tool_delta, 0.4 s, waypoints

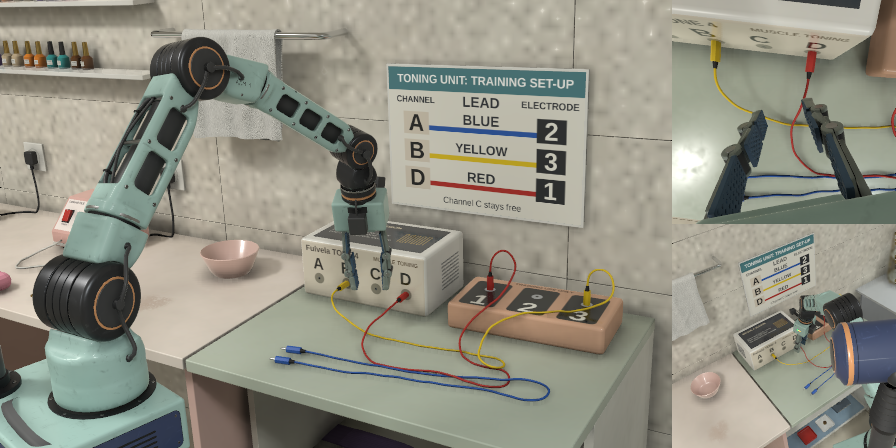R 29 618 1525, 7 97 21, 98 -3 -19, 48. Camera 728, -2 31 95, 100 6 0

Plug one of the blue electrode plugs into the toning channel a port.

R450441485514496446500
